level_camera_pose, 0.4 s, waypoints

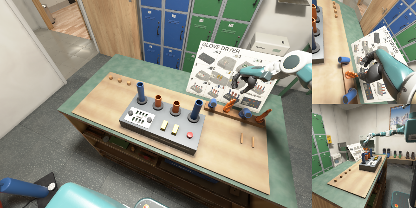R 371 459 445, -1 100 0, -44 0 90, 23, tips 15 28 124, 24 65 126, 7 66 125, -10 40 66, -21 39 59. Base. Camera 663, 0 79 62, 100 0 0
R593615361499600500456500590023t500500500i500500500m500500500r500500500l500500500 B500500500

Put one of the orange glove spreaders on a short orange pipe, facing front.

R595630362500600500455499589024t500499500i500501500l500500501
